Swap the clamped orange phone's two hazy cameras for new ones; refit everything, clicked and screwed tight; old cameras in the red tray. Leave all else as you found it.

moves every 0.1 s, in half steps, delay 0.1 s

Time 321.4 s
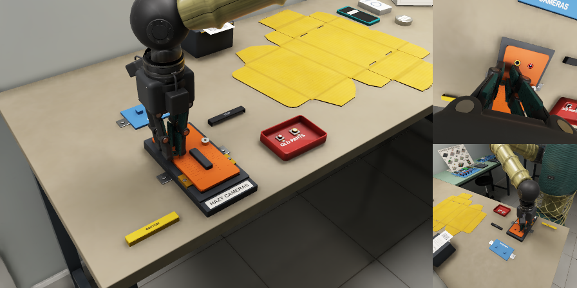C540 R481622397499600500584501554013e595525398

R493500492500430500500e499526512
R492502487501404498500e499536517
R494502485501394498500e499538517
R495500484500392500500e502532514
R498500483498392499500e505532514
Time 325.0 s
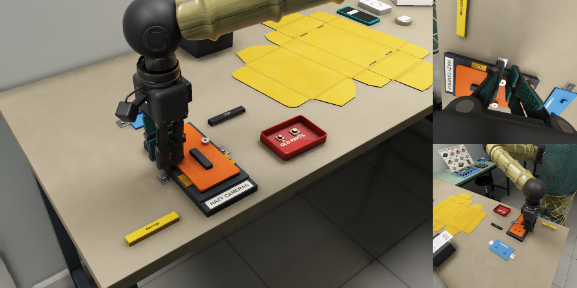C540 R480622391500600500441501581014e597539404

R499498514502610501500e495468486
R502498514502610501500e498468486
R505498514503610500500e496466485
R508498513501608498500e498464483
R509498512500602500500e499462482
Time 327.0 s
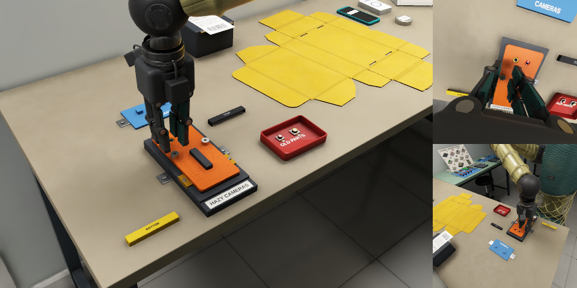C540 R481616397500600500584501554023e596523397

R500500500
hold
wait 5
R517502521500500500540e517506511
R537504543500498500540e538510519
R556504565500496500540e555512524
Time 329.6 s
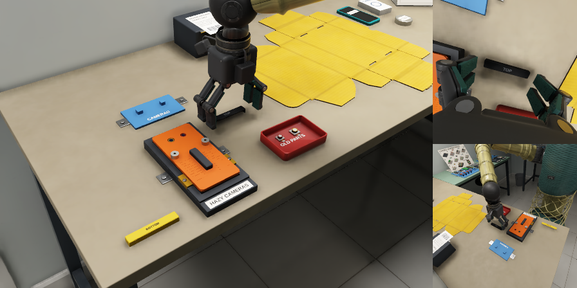C540 R509628430500600500581500558105e621533408

R504516498
R502514497
hold
hold
hold
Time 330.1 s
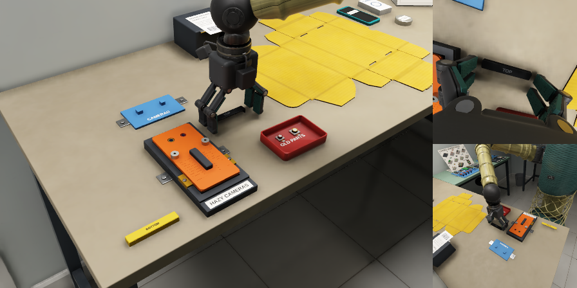C540 R510631430500600500581500558105e621534408

R500500500500500500474
hold
hold
hold
R500498500
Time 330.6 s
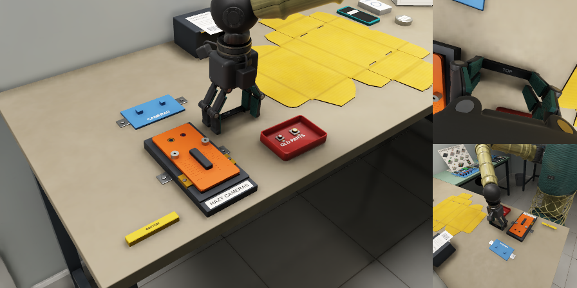C540 R510630430500600500581500558088e621534408

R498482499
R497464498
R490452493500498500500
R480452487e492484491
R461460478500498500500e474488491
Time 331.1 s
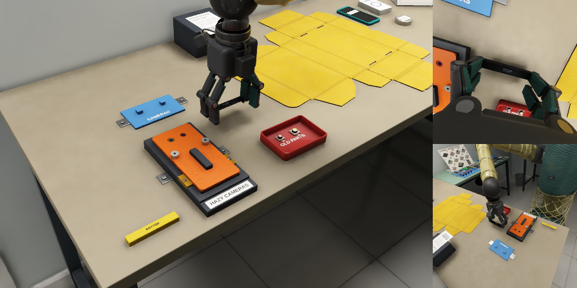C540 R508622429500600500581500559088e621530406

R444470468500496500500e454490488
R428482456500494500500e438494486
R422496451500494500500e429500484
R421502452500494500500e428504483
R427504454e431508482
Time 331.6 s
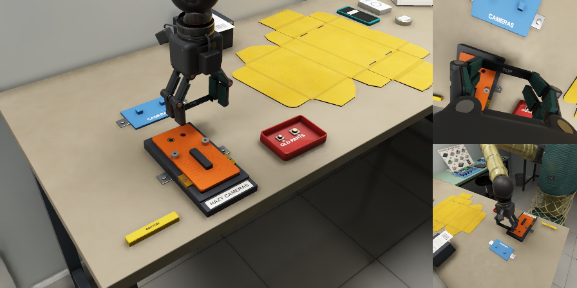C540 R493617420500600500579500562089e608528403

R445514466502496501500e448512488
R467528480
R486532492
R497528498
R500516497
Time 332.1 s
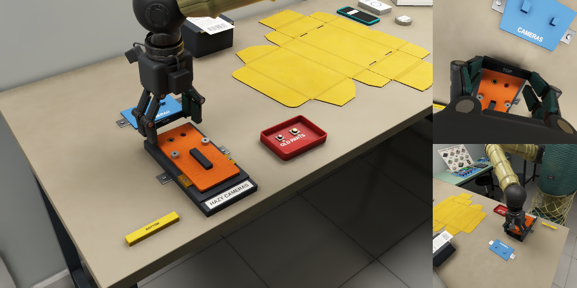C540 R480623412500600500577500564088e595531400

R501506498
hold
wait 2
R501500496
R506502492498500499500
R508502496
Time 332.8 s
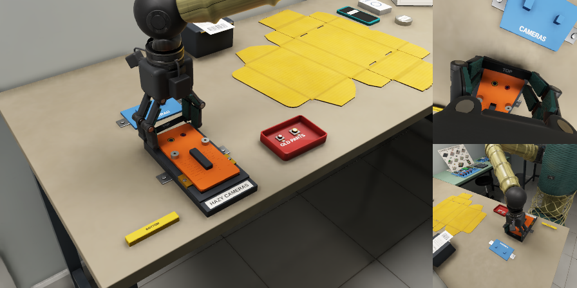C540 R480625412500600500577500564088e595532401

R507500500500502500500
R505500496500508500500
R506500492500512500500e504498501
R507498490500508500500e504498501
R504498491500504500500e504498501
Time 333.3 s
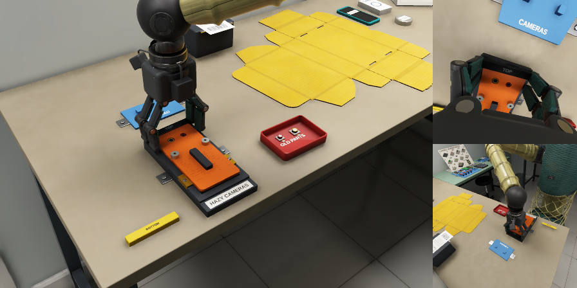C540 R482625410500600500580500560088e596531401

R502500494
R501504498
hold
hold
hold
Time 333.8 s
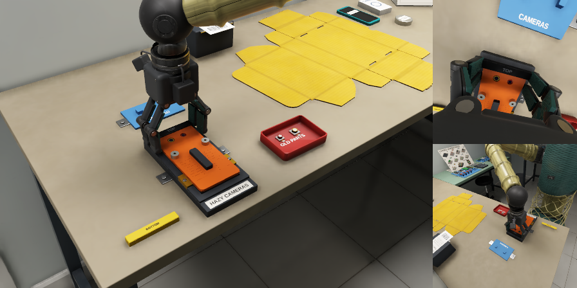C540 R482625409500600500581500559088e597531401

R500508500
R500516500
R500524500
R500530500
R501530498
hold
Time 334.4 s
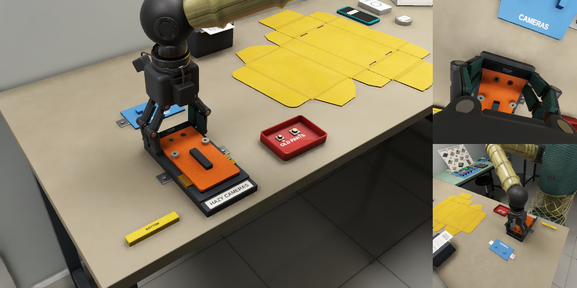C540 R482626409499600501581500559088e597531401

hold
hold
R501512498
R501498498
R501496498
hold
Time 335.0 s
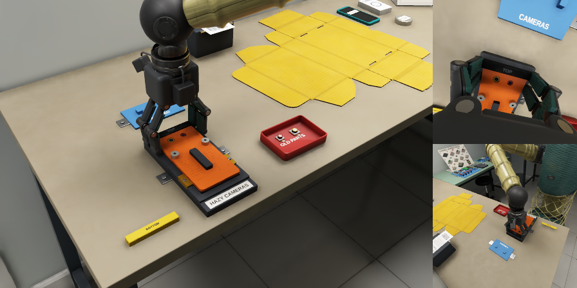C540 R482626409499600500581500559088e597530400

hold
R501496498498500499517
hold
hold
R500498500
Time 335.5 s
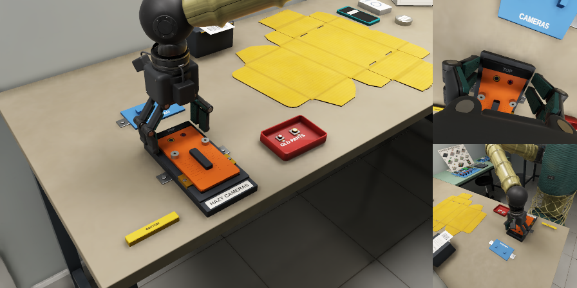C540 R482625409500600500581501559106e597530400

hold
hold
R500488497e503498500
R499468494e507490498
R498460476e504478491
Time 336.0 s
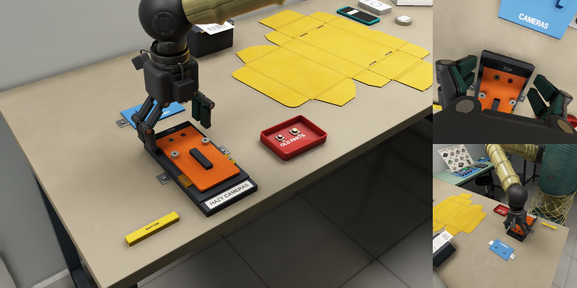C540 R482624409500600499581500559105e597530400

R496470442e498472486
R496484416e492472484
R493494407e486472482
R494500402500500500500e482476481
R495500401e479478479
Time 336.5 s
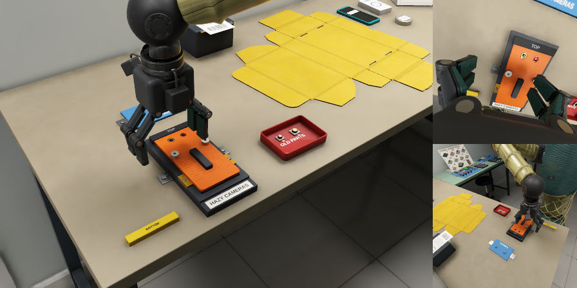C540 R481618390500600500581500559105e596523397

R494498402500500500500e477478477
R494500402e475478476
R494502405e473480477
R495506411e473484477
R496518429e473494482
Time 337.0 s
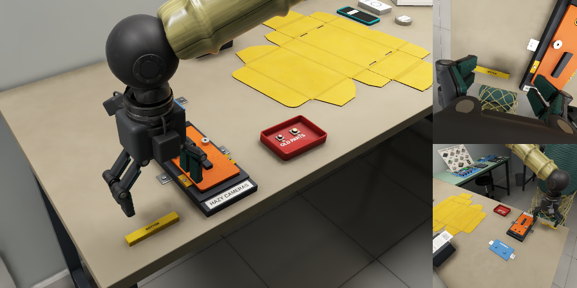C540 R479618363500600500581500558105e589516390

R498532456e477506490
R499538479e483514499
R500540493e486518505
R501530498e491514506
R500514500
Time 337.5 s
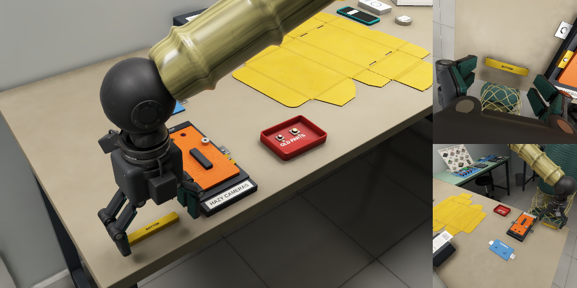C540 R479627354500600500581500559105e583518388

hold
hold
R502510501
R502518501
R500514500
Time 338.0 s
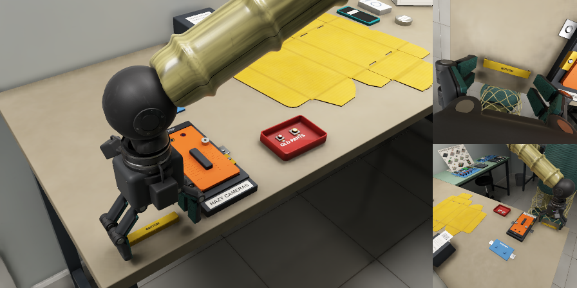C540 R479629355500600500581500559105e582519388

hold
hold
R500500500500500500474
hold
hold
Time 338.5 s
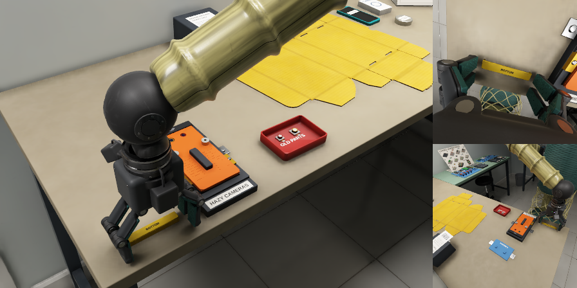C540 R479631355500600500581500559097e582519388

hold
R500496500
R500478500
R504460501e518484499
R516448509e533478503
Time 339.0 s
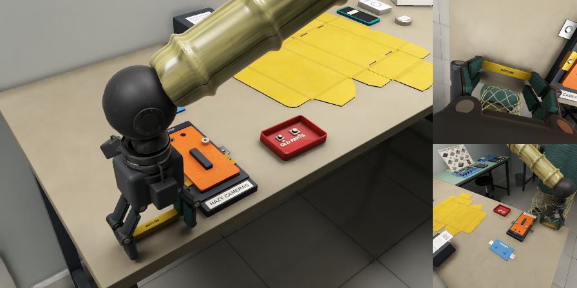C540 R479627355500600500581500559088e582518388

R531448521500502500500e547474508
R553460536500504500500e567478518
R574476548500506500500e582484525
R585490557498506499500e591490529
R586500558498506499500e588494527
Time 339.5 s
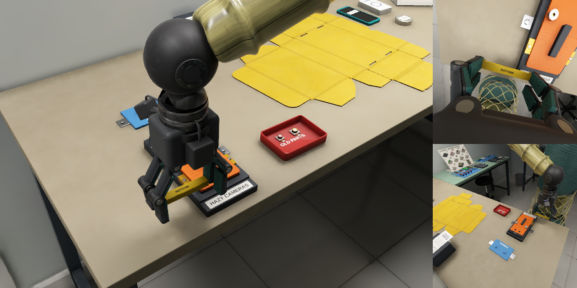C540 R493617364499600500583501556088e598512391

R572514547501506498500e570502520
R550524533
R525532517
R506532505
R500522500
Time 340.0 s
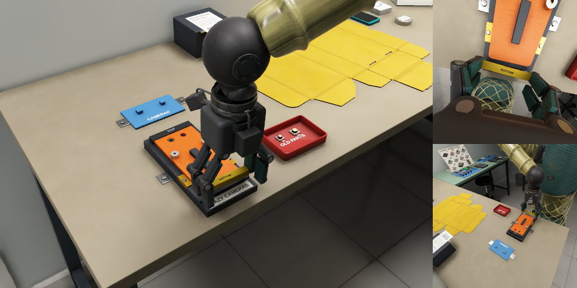C540 R507623373500600500585500553088e614513396

hold
hold
hold
hold
R495500504500502500500
R494500508
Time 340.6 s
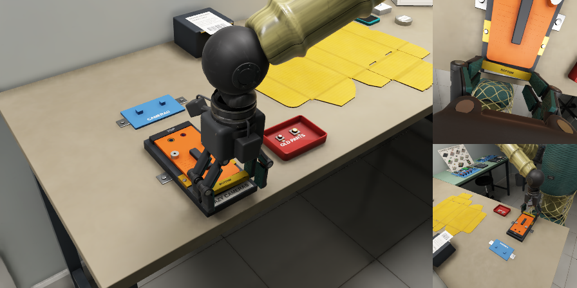C540 R507625373500600500585500553088e613514397

R497502508
R502500507
R502500507500494500500e506512509
R498500509500488500500
R494500511500490500500
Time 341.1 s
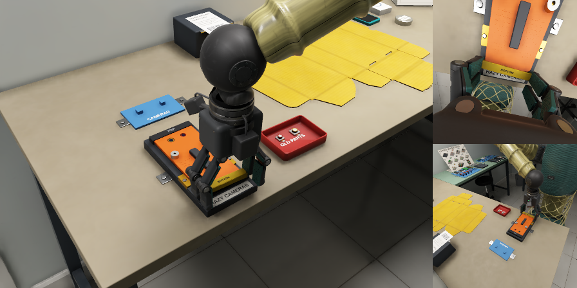C540 R507625375500600500585500553088e613515397

R494500508
R495502504
R497504500
hold
hold
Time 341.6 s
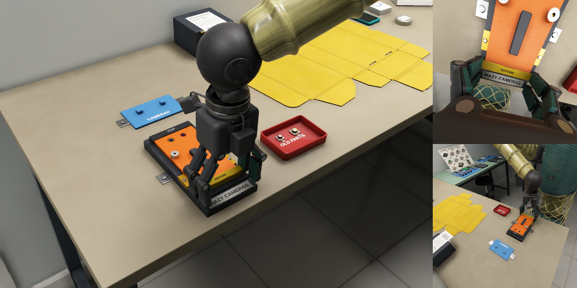C540 R505625377500600500582500558088e612516398

hold
R500508500
R500514500
R500522500
R500528500
R500528500
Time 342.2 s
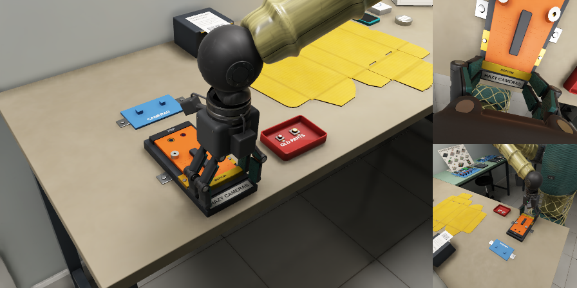C540 R506626377499600501582500558088e612516398

hold
hold
hold
R500510500e500514507
R500498500
R500496500
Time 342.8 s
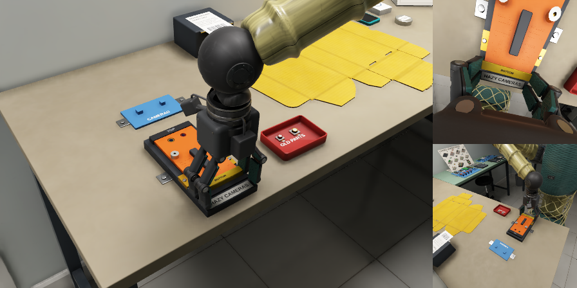C540 R505626377499600501582500558088e612517398

hold
hold
R500496500498500499517
hold
hold
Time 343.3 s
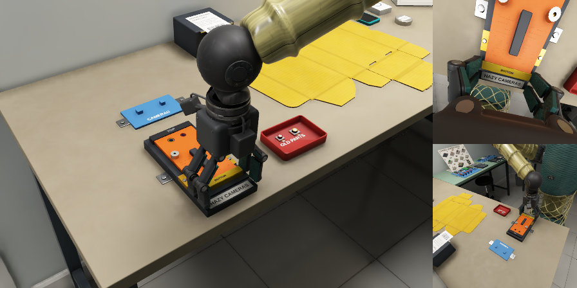C540 R505626377499600500582500558092e612517398

R500500497
R500490497
R500468500
R500450500e516482492
R502440497e519480492
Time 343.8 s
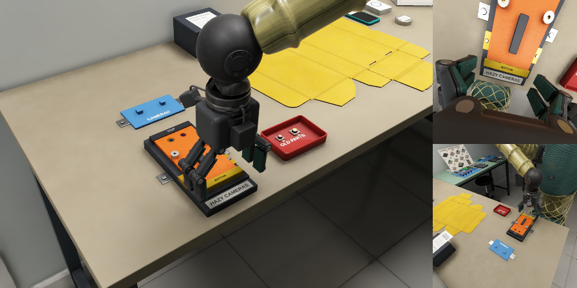C540 R505621377500600500582500558105e613515397

R505430494e522472487
R506420489e525464484
R509414484500498500500e527464481
R512410484e530462480
R512418484e527468481
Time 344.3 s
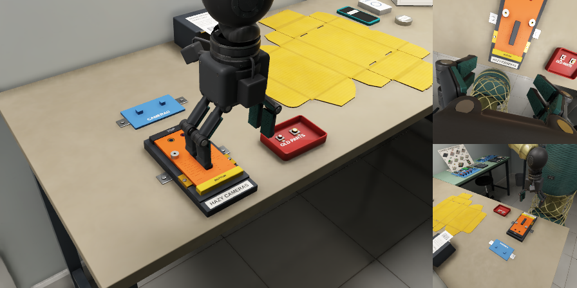C540 R507600374499600500581500559105e620507394

R509432484e521474483
R506458492e511484488
R502482497e504492495
hold
hold
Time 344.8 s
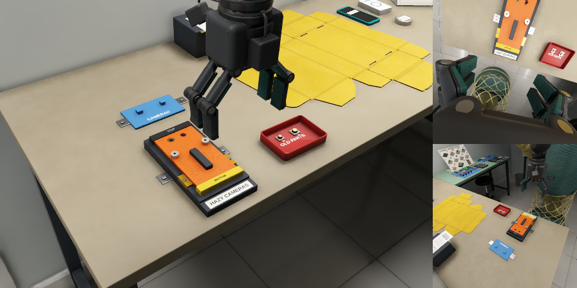C540 R509587372500600500581500559105e625500390

hold
hold
hold
hold
hold
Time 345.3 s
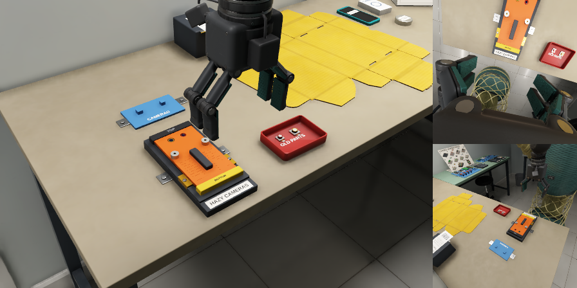C540 R509587372500600500581500559105e625501390

hold
hold
hold
hold
hold
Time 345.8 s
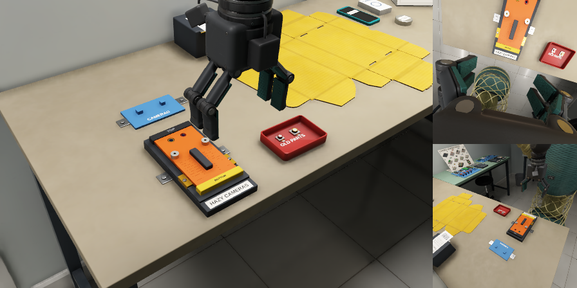C540 R509587372500600500581500559105e625501390

done
